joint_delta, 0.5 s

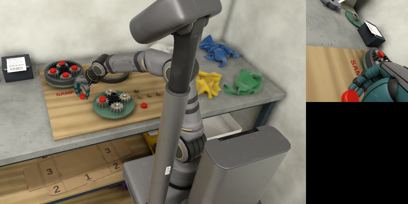R joints -15 11 19 105 -11 27 10, 464 268 75, 1 0 -100, 86 51 0, 21, tips 13 22 105, 20 55 106, 5 56 105. Torso joints 447. Base. Camera -464 419 814, 69 -35 -63, -38 -92 10

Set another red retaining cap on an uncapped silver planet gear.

R600263448697860564059485t502515496i499492498m500494498 B500500500
